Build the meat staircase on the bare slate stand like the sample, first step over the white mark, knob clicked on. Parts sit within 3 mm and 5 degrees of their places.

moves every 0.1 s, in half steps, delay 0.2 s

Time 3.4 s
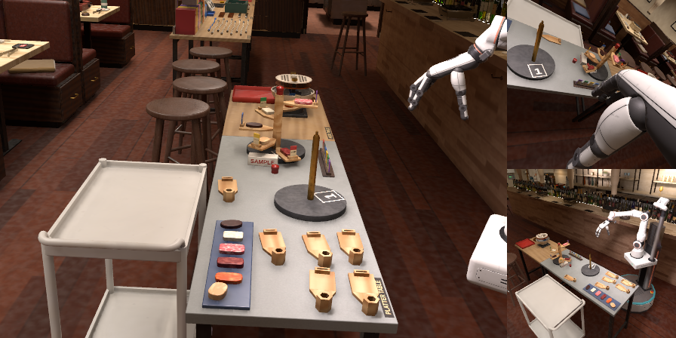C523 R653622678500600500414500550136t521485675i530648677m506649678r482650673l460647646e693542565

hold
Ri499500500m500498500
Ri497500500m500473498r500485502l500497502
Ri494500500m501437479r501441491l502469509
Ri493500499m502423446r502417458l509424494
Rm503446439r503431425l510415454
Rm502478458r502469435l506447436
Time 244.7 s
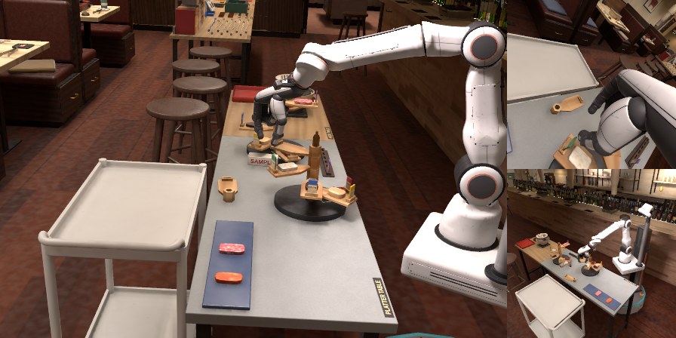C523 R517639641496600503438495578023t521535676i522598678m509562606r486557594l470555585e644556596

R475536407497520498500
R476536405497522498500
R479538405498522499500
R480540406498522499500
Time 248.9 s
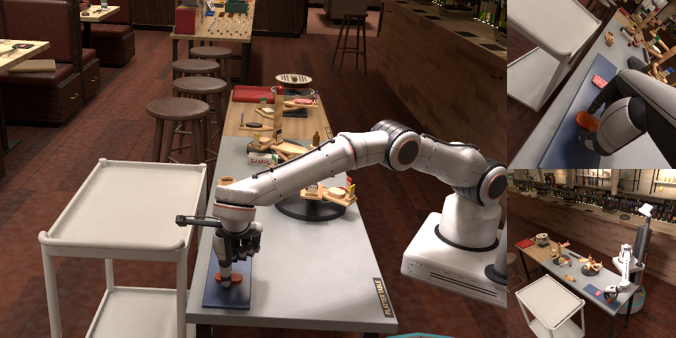C523 R494689536501600501502499600023t521535676i522598678m509562606r486557594l470555585e587608553

R504500501t500505500i500495500
R504498501
Ri500495500
Rt500499500i500495500
R502498501t500502500i500496499m500500499r500501499
Rt501506499i501494498m500500496r500500496l501501497
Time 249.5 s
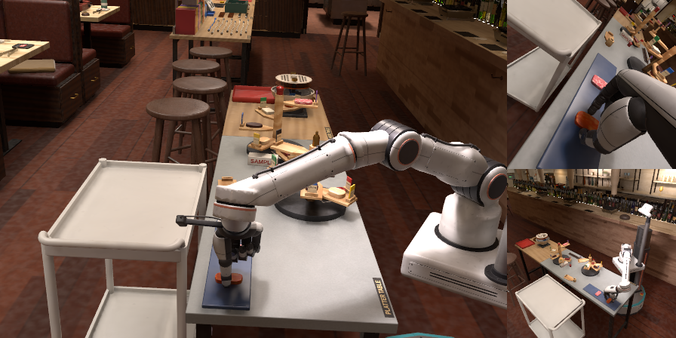C523 R494689536501600501502499600018t521539676i522595678m509562605r486557594l470555585e587608553

Rm500500495l501501496
Rt501508498i500495499m500500495r500500496
Rm500500495r500500496l501501496
Rm500500496r500500496
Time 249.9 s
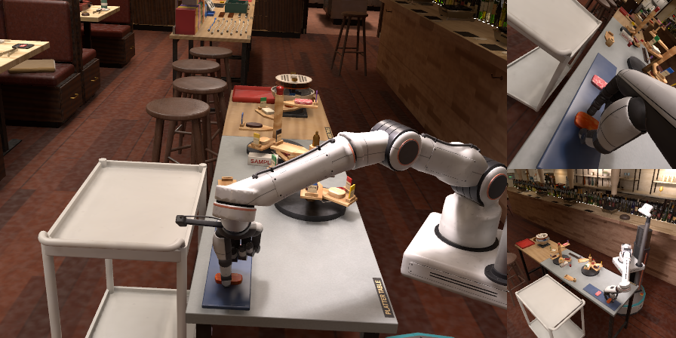C523 R494689536501600501502499600016t521539676i522592678m509562601r486557590l470556581e587608553

Rt500505499m500500496r500501496l500501497
Rm500500496r500501496l500501497
R503496502
R505480506m500501497r500501497l500501497
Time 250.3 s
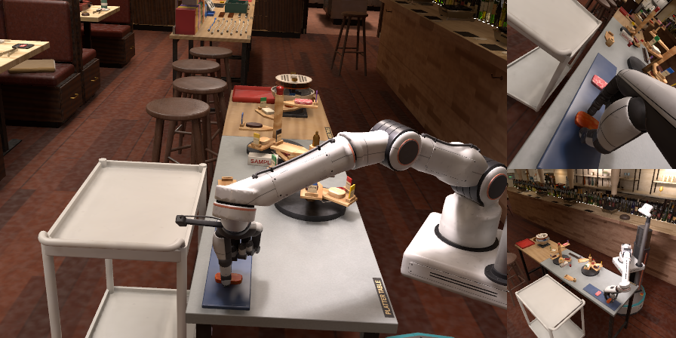C523 R494689536501600501502499600015t522541676i521593678m509562596r486557586l470557578e587608553

R506464516500502500500
R513450544500506500500m500501498r499502499
R521446571500510500500
R527444587499514502500
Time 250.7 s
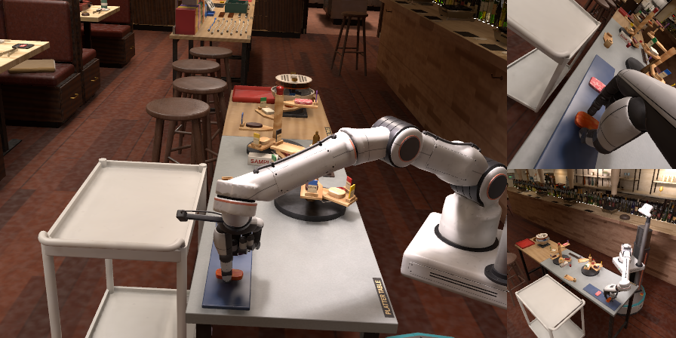C523 R495686538501600501503499600016t521540676i521593678m509563592r486558582l469558574e588606554

R530446589500516500500
R532448591501514498500
R531448592501514498500
R532448593501516498500
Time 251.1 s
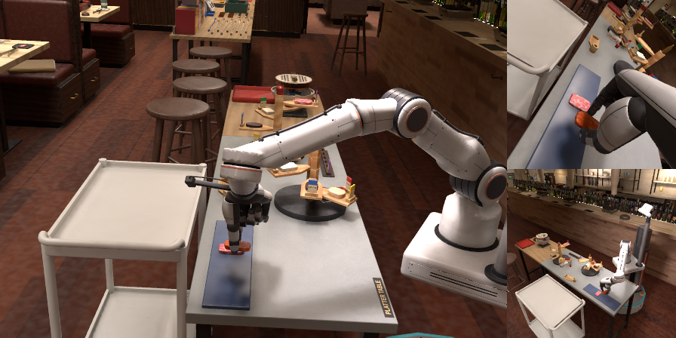C523 R499674555500600500512500599016t521540676i521593678m509563591r486559582l469559574e593590564

R532446591501518498500
R533448589501516498500
R533446592501516498500
R533448589501516498500
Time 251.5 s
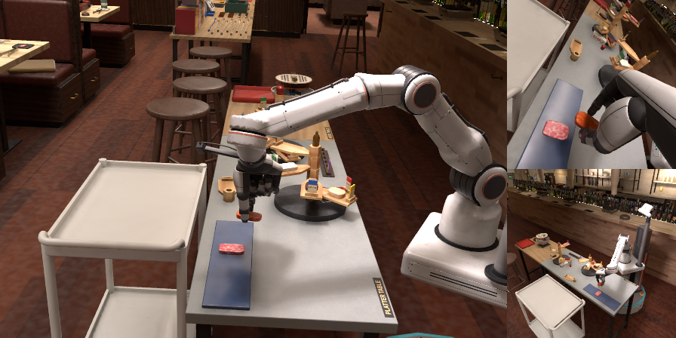C523 R506663575500600499523501597016t521540676i521593678m509563591r486559582l469559574e600579574

R533450589504516498500
R535452593504516498500
R536452596501516498500
R537458594501516498500
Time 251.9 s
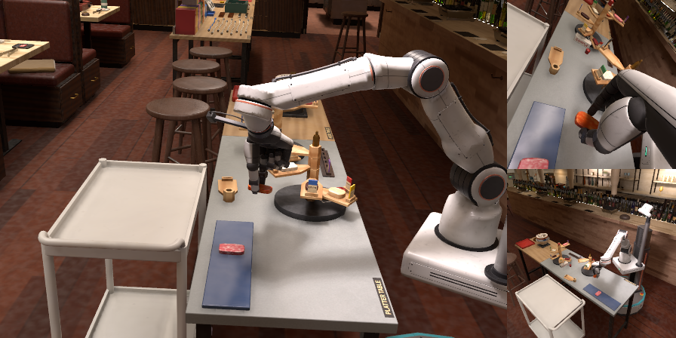C523 R512652595500600499534501594016t521540676i521593678m509563591r486559582l469559574e606572582

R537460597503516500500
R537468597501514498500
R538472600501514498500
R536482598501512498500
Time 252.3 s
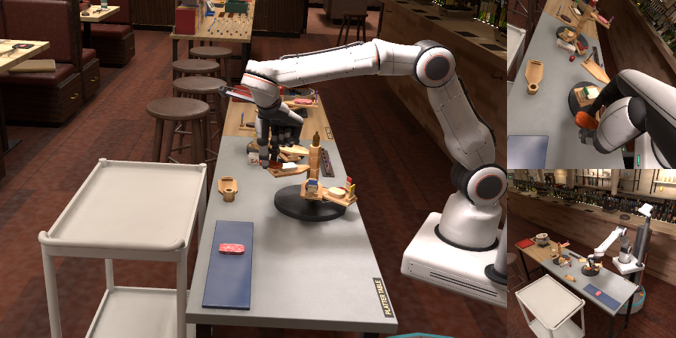C523 R520643615500600499545501589016t521540676i521593678m509563591r486559582l469559574e612567590

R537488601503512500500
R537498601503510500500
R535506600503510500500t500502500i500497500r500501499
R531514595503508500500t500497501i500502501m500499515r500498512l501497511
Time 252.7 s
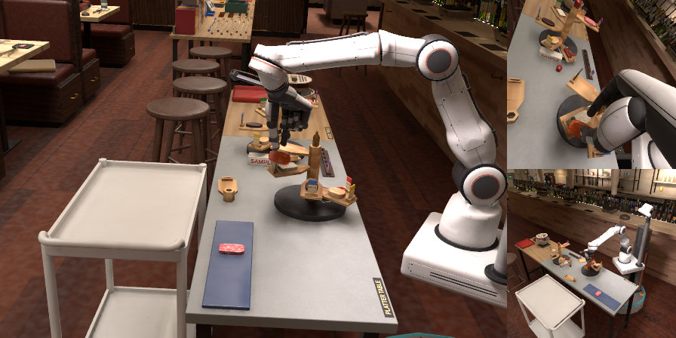C523 R528639637500600499553501585010t522544675i522589677m509563591r486559582l469559574e617565597

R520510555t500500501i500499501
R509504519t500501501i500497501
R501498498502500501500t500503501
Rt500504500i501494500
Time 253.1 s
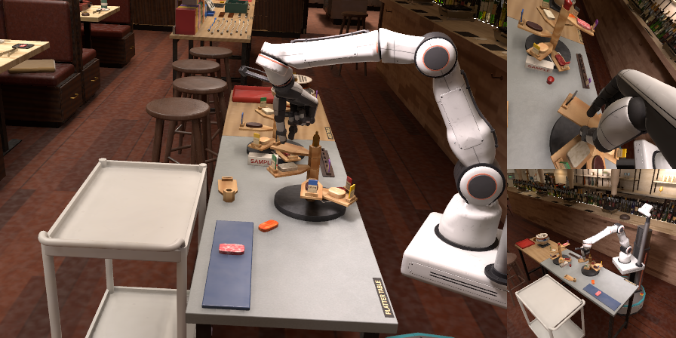C523 R533641656500600499558501582010t522544676i522589678m509561603r486557592l470555583e618565602

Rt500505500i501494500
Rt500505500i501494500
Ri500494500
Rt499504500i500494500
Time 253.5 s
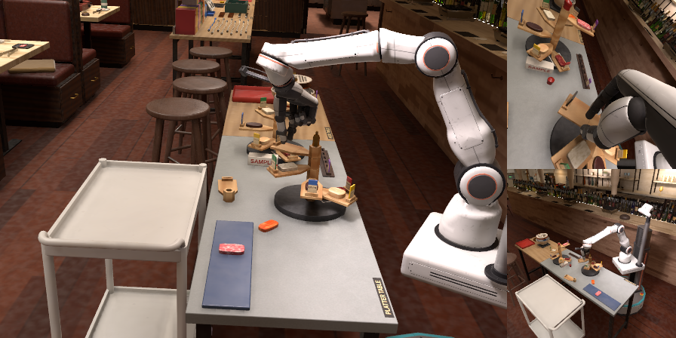C523 R533641656500600500558500582002t522548677i523582679m509562606r486557594l470555585e618565602

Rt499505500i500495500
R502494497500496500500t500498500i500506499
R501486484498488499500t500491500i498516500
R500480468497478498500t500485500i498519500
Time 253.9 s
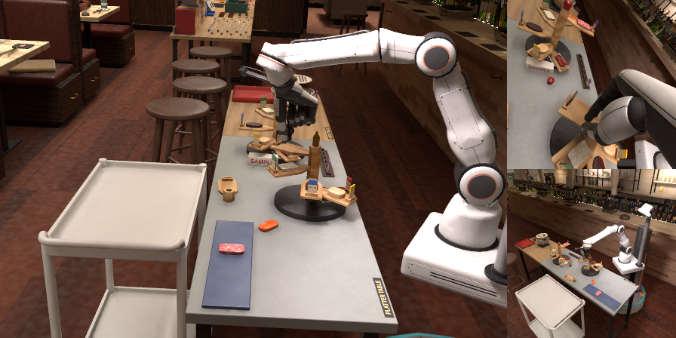C523 R533641655500600500558500582000t521554677i523576679m509562606r486557594l470555585e618565602

R496480451498470496500t500485500i499516500
R494484439498466496500
R491492433498464496500
R490498430499464494500t500498500
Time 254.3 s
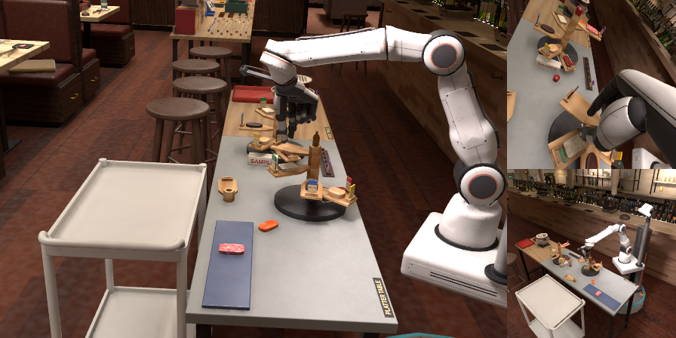C523 R532638647503600499542500591019t521538677i522595678m509562606r486557594l470555585e624562598

R487506428497464493500
R486514429496466495500
R487520432498464496500
R486524436499464494500
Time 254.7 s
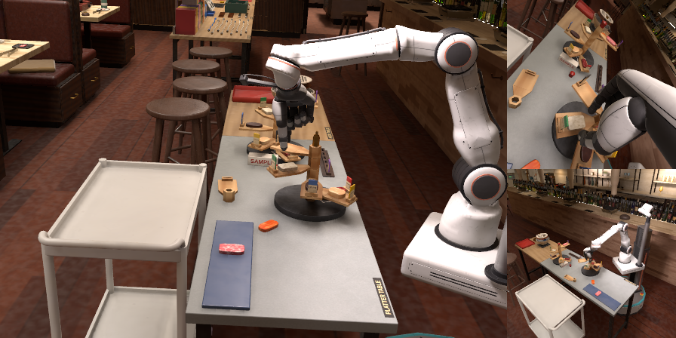C523 R530638634507600499518500598023t521535677i522597678m509562606r486557594l470555585e627560595

R487530442499464494500
R486534451498466496500
R485538458500464497500
R486542464500464497500
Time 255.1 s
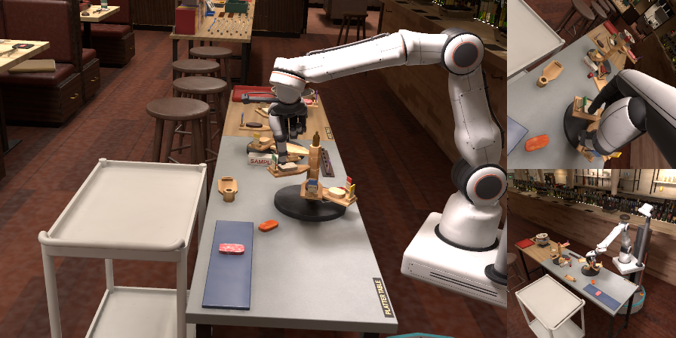C523 R527644619513599502491500600023t521535677i522597678m509562606r486557594l470555585e628560591

R489546470501466496500
R490548479501466496500
R491552484501464496500
R492554490501464498500
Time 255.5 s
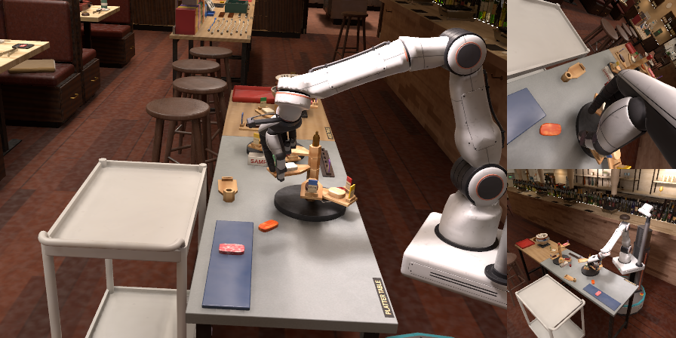C523 R523653611516599506464500593023t521535677i522597678m509562606r486557594l470555585e628560589

R493564495501464498500
R494574498501466498500
R496580502503472500500
R500580503502480501500
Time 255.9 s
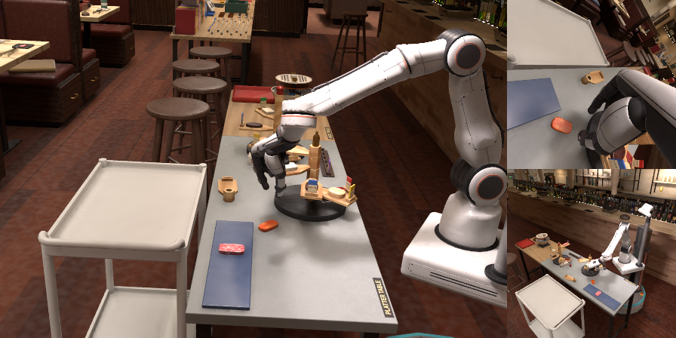C523 R521666608518598513440500580023t521535677i522597678m509562606r486557594l470555585e627560589

R502564504500488500500
R502538504
R502518504
R503504502500500503500
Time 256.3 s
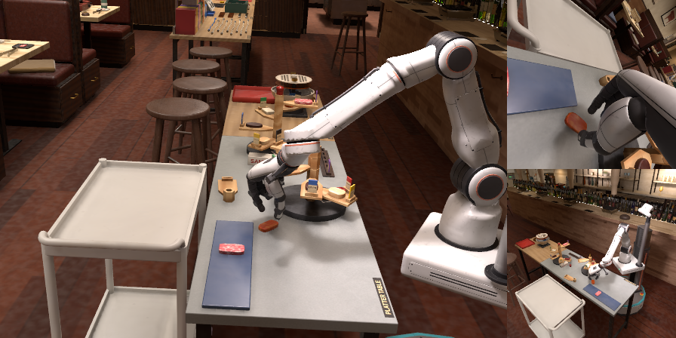C523 R520683608517597517427501569023t521535677i522597678m509562606r486557594l470555585e622562589

hold
hold
R500518500
R500538500
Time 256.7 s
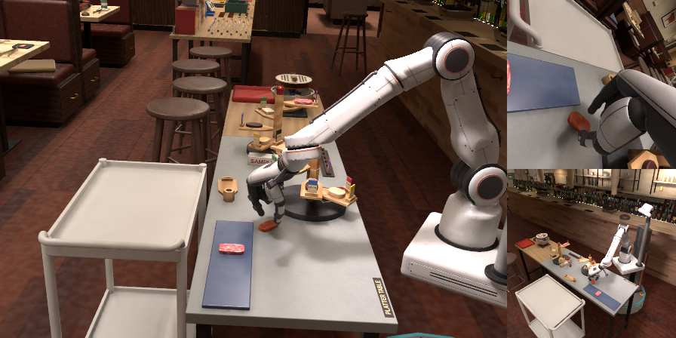C523 R520685609516597518427500568023t521535677i522597678m509562606r486557594l470555585e622563589

R502536501
R502518501
R502506501
hold
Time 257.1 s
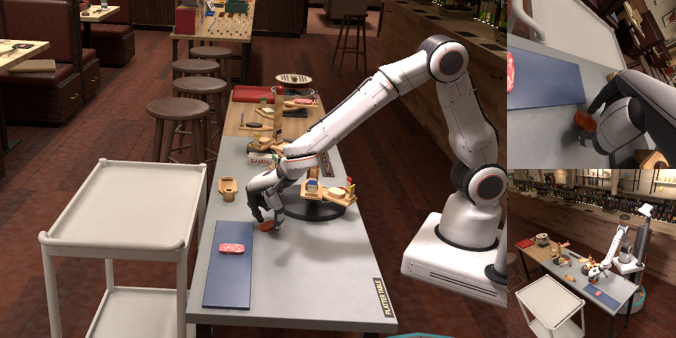C523 R520691608517597518427500568023t521535677i522597678m509562606r486557594l470555585e618564588

Ri499501500
hold
Rt500504500i499497500
R502498501t500505500i500495500
R503496502500500500500
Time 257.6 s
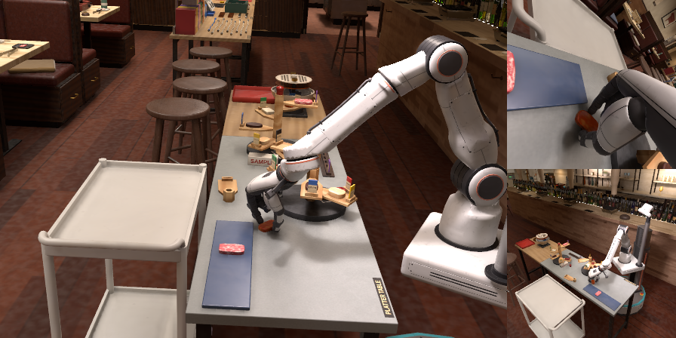C523 R520692608516597518427499568023t521535677i521597678m509562606r486557594l470555585e618565588

Rt501505500i501494500
Rt501502499i501497499m499500499r500500499l500500499
Rt501506498i501493498m500500496r500500496l500501497
Rm500499495l501500496
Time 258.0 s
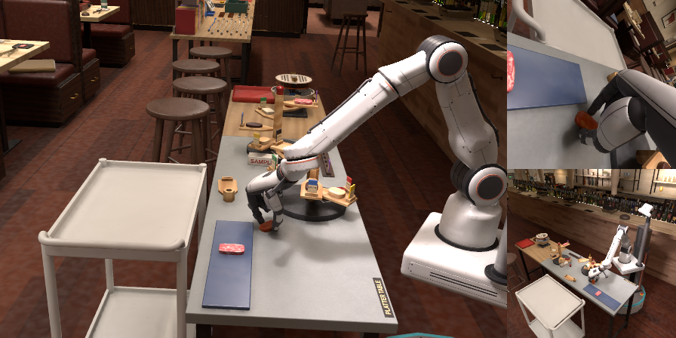C523 R520692609516597518427499568017t521539677i521593679m509562606r486557594l470555585e618564588

Rt500507499m500500495r500500496l501501496
Rm500500495r500500496l501501496
Rm500500496r500501496
Rm500500496r500501496l500501497
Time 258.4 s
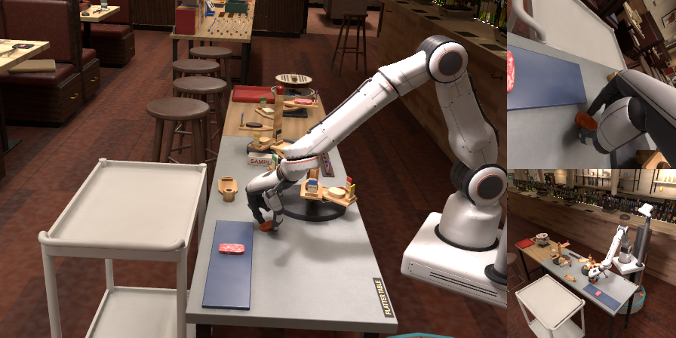C523 R520692609516597518427500568016t521540676i522592678m509562600r486557589l470556580e618564588

Rm500500496r500501496l500501497
Rm500500496r500501496l500501497
R502494501m500501496l500501497
R502472501r500502498
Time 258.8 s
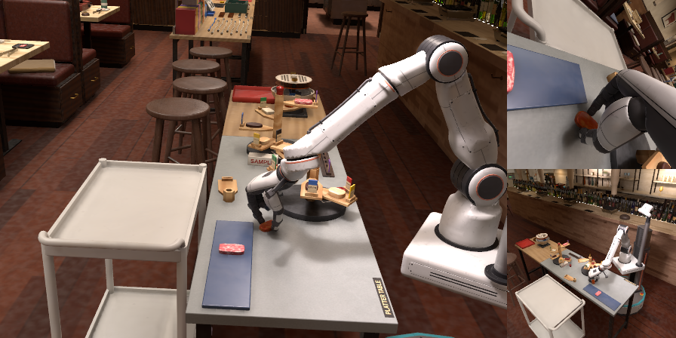C523 R520692609516597518427500568016t521540677i522592678m509562595r486558584l469558576e618564588

R502446501
R500416503500502500500
R501396506500508500500
R503388510500514500500
